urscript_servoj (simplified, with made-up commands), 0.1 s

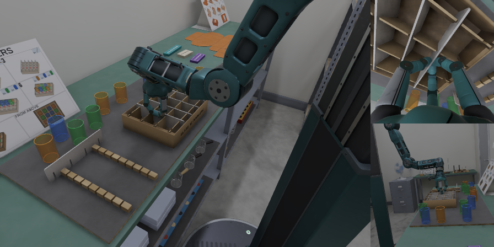R joints 32 13 80 -43 -86 -95, 364 -277 72, 0 -7 -100, 44 90 -6, 0, tips 0 -10 153, 6 4 152, -6 4 151. Torso joints 812. Base. Camera 259 427 569, 1 -79 -61, -100 -5 5
servoj([0.5604, 0.2186, 1.3983, -0.7538, -1.5056, -1.6615])
rq_move(255)
set_thumb([0.000, -0.010, 0.153])
set_index([0.006, 0.004, 0.152])
set_middle([-0.006, 0.004, 0.151])
set_torso([0.812])
set_base([0.000, 0.000, 0.0000])

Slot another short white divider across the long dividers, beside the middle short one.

servoj([0.5605, 0.2185, 1.4003, -0.7536, -1.5072, -1.6629])
set_thumb([0.000, -0.002, 0.149])
set_index([-0.002, -0.001, 0.147])
set_middle([0.001, 0.000, 0.147])
